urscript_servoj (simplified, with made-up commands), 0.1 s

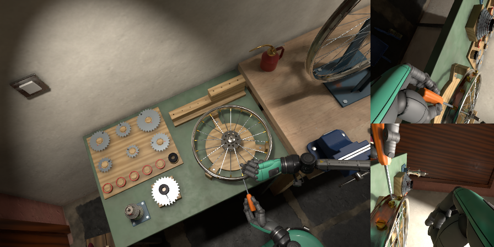R joints 54 48 -75 98 -12 9 14, 554 -23 148, 83 36 -42, -24 92 31, 0, tips 21 44 80, 18 48 124, 6 44 75, -10 40 66, -23 39 60. L joints 25 25 -79 104 -44 -80 -125, 441 20 56, 94 -29 17, -30 -52 80, 11, tips 16 -32 124, 23 -59 125, 6 -57 125, -10 -43 56, -22 -42 50. Torso joints 332. Base. Camera 387 207 1181, 39 -13 -91, -54 -83 -11
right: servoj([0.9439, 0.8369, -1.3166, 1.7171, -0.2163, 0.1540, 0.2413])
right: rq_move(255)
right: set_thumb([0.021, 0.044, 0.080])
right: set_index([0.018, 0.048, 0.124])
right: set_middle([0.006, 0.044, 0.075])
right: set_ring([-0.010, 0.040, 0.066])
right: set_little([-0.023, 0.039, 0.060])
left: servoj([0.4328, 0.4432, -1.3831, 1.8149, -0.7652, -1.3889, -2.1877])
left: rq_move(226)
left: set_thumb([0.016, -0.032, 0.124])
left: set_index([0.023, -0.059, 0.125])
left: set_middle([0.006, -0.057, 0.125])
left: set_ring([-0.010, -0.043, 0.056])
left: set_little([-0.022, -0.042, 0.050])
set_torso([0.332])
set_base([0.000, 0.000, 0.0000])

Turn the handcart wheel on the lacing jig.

right: set_index([0.017, 0.048, 0.124])
right: set_ring([-0.010, 0.040, 0.067])
left: servoj([0.4370, 0.4344, -1.3902, 1.7974, -0.7825, -1.3942, -2.1923])
left: rq_move(255)
left: set_thumb([0.017, -0.052, 0.117])
left: set_index([0.021, -0.046, 0.120])
left: set_middle([0.006, -0.049, 0.121])
